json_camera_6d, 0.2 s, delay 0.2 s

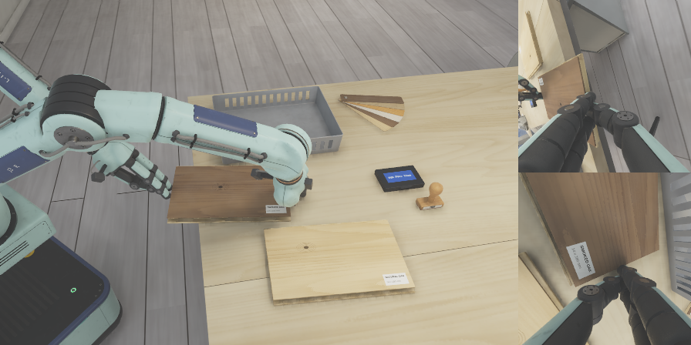R 85 70 1008, 13 39 91, 27 -90 35, 0, tips 0 27 171, 15 31 191, -15 31 191. L -268 44 1044, 63 60 49, -77 39 51, 0, tips 0 -21 172, 15 -25 191, -15 -20 190. Camera 777, 1 -71 -70
{"right": {"position": [0.085, 0.070, 1.008], "rotation": [-0.953, -0.205, 0.224, 0.274, -0.897, 0.346], "gripper": 0.000, "thumb": [0.000, 0.027, 0.171], "index": [0.015, 0.031, 0.191], "middle": [-0.015, 0.031, 0.191]}, "left": {"position": [-0.268, 0.044, 1.044], "rotation": [-0.117, 0.693, -0.711, -0.766, 0.393, 0.509], "gripper": 0.000, "thumb": [0.000, -0.021, 0.172], "index": [0.015, -0.025, 0.191], "middle": [-0.015, -0.020, 0.190]}}

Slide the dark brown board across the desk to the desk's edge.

{"right": {"position": [0.078, 0.069, 1.017], "rotation": [-1.000, -0.003, -0.005, 0.001, -0.930, 0.367], "gripper": 0.000, "thumb": [0.000, 0.041, 0.159], "index": [0.015, -0.014, 0.179], "middle": [-0.015, 0.020, 0.189]}, "left": {"position": [-0.265, 0.046, 1.044], "rotation": [-0.008, 0.701, -0.713, -0.768, 0.452, 0.453], "gripper": 0.000, "thumb": [0.000, -0.043, 0.154], "index": [0.015, -0.012, 0.190], "middle": [-0.015, -0.018, 0.191]}}
